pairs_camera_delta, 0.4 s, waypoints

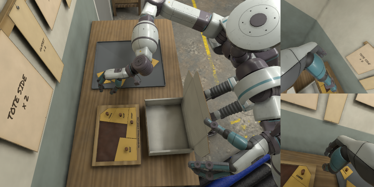R -183 -20 973, -40 66 63, -91 -37 -19, 35, tips 21 30 153, 34 86 155, 9 85 154. L 190 154 542, -82 -23 52, 43 -85 30, 119, tips 21 14 152, 30 -130 154, 6 -130 154. Base. Camera 1834, -1 -49 -87

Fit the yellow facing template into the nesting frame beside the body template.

R: position x=-52 y=-106 z=+87 rotation rx=+10.7 ry=+14.2 rz=-8.5 thumb thumb_x=+0 thumb_y=+0 thumb_z=+0 middle middle_x=+0 middle_y=+1 middle_z=+0 | L: position x=+0 y=+0 z=+0 rotation rx=+0.0 ry=+0.0 rz=-0.1 thumb thumb_x=+0 thumb_y=+0 thumb_z=+0 | base forward=+0 left=+0 turn_left=+0.0
